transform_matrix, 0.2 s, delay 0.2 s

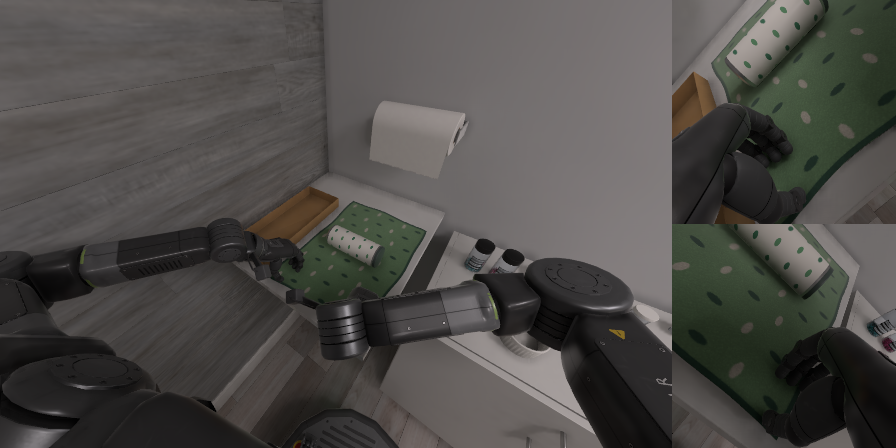R 323 86 865, -1 0 -100, 99 -10 -1, 35, tips 15 22 125, 21 72 125, 4 72 125, -12 72 122, -28 73 109. L 383 301 865, 0 0 -100, -90 43 0, 36, tips 15 -21 124, 21 -71 125, 4 -71 125, -13 -71 122, -27 -74 109. Base. Head 22 40. Camera 89 34 1388, 68 28 -67, 37 -93 -1
right matrix: 0.105 0.994 -0.006 0.323 0.995 -0.105 0.000 0.086 -0.001 -0.006 -1.000 0.865; gripper: 0.035; thumb: 0.015 0.022 0.125; index: 0.021 0.072 0.125; middle: 0.004 0.072 0.125; ring: -0.012 0.072 0.122; little: -0.028 0.073 0.109
left matrix: -0.429 -0.903 -0.003 0.383 -0.903 0.429 -0.003 0.301 0.004 0.001 -1.000 0.865; gripper: 0.036; thumb: 0.015 -0.021 0.124; index: 0.021 -0.071 0.125; middle: 0.004 -0.071 0.125; ring: -0.013 -0.071 0.122; little: -0.027 -0.074 0.109
base: 0.000 0.000 0.000
head: 0.380 0.703

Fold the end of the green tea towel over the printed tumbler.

right matrix: 0.104 0.995 -0.005 0.333 0.995 -0.104 -0.001 0.085 -0.002 -0.005 -1.000 0.863; gripper: 0.019; thumb: 0.015 0.030 0.124; index: 0.021 0.064 0.125; middle: 0.004 0.063 0.125; ring: -0.012 0.063 0.122; little: -0.028 0.065 0.109
left matrix: -0.429 -0.903 -0.003 0.392 -0.903 0.429 -0.005 0.297 0.005 0.000 -1.000 0.862; gripper: 0.025; thumb: 0.015 -0.027 0.124; index: 0.021 -0.068 0.126; middle: 0.004 -0.065 0.125; ring: -0.013 -0.061 0.122; little: -0.027 -0.066 0.109
head: 0.377 0.703
